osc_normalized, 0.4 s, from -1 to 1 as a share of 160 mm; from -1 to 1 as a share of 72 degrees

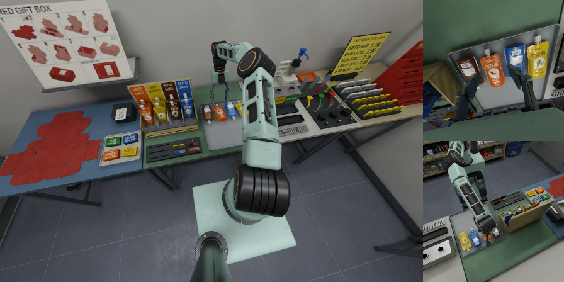R 648 -72 105, -20 -1 -98, 2 -100 0, 78. Base. Camera -15 121 757, 49 -10 -87, -20 -98 0

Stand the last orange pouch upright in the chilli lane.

[-0.062, 0.005, -0.081, -0.003, 0.022, 0.007, 0.02, 0.000, 0.000, 0.000]
